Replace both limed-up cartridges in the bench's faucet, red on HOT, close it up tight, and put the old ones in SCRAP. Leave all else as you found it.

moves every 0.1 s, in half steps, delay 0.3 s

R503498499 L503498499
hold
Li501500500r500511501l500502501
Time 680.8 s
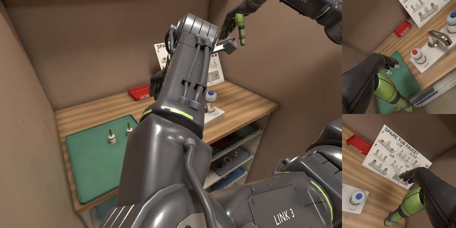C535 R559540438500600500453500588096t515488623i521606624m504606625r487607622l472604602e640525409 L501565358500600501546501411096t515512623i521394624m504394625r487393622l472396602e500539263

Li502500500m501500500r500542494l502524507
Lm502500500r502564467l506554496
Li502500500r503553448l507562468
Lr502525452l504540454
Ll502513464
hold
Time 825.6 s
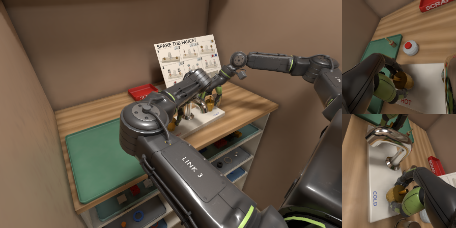C535 R543608431501600500400501499035t514523624i524572625m505572625r490540562l479540556e639563413 L497609396500600500592500462034t515479624i524429625m505431625r490460562l479461556e486556319

R499496497502584501500t504530490i498484496m500485495r500501497l500501498e479472503 L500496500501582498500t503469490i498517495m500514495l500500498
R499496497502584501500t504528491i498485496m501486495l500501498 L501496498501584498500t503472492i498515496m500512496r500499497
R498496499500584500500t504527492m501487496r500501498 L504496497501584498500t503474493i498514497l500499498e476514468
R498496499500582500500i498486496r500501499l500501499 L504496497500582500500t502475493m499511496r500499498
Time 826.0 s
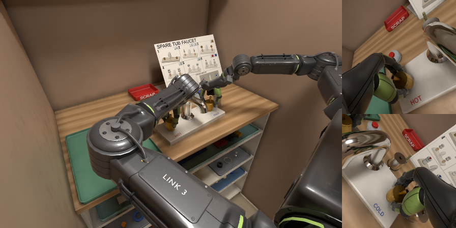C535 R543609431500600500418500557035t514522624i524571625m505572625r490540559l479540553e641559412 L497609396500600499554499416034t515479624i524429625m506431625r490459559l479460553e476557308

R499496497501580498500t504527492r500501499l500501499e429474507 L504496497501580498500t502476494i498514497
R501496498501576498500 L504496497501576498500t502477494m500511496r499499499l500499499
R499494497501568498500 L504496497501568498500t503477494r499498499
R498494499501554498500t505527492r499501499 L504496497500554500500t503476494l500499500
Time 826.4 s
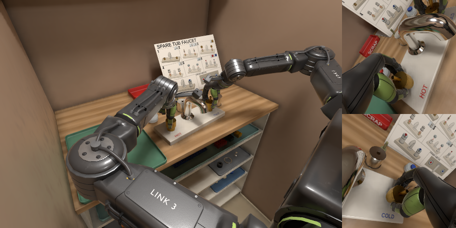C535 R543609431499600499466500594035t514522624i524571625m507572625r490541557l478541552e631554414 L497609396499600500495499400035t515479624i524429626m506430625r490458556l478459551e470560301

R501496498501544498500 L503494495500544500500t503475493r500499500
R501494498500540500500e459492497 L503494495500540500500
R501494498500538500500 L503494495500540500500
R501494498501538498500 L503494495500540500500t502473493i498515496m500512496
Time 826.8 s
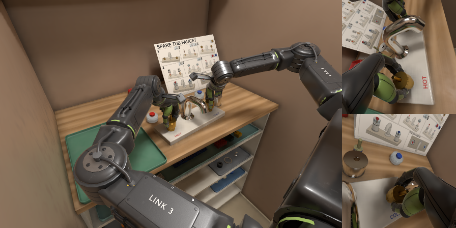C535 R543609431500600500511500599035t513521624i524571625m507572625r490542556l478541551e618551414 L497610397500600500451500413035t515480624i524429626m506430625r490457556l478458551e471568303

R499494497501538498500t506529491r500501500 L503494495500538500500i498516496
R499496497500538500500e459490493 L503494495500538500500
R501494498500540500500e461480489 L503494495500540500500
R501494498500540500500e462478487 L503494495500540500500t498474492m500511496
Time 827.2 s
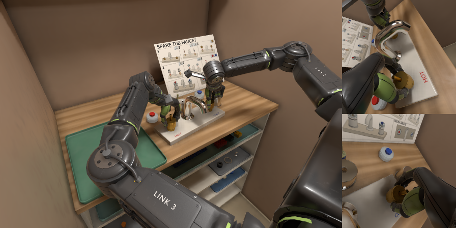C535 R543609431500600500539500592035t513521624i524571625m507572625r489542556l478541551e610550414 L497610397500600500428500431035t517480624i524429626m506431625r490457556l478458551e474571307

R501494498500534500500e466480487 L504494493497534501500t496474493i498516496
Rt510528492m499486495 L504494493497520501500t493475493m500509497
R502494496499506497500
hold
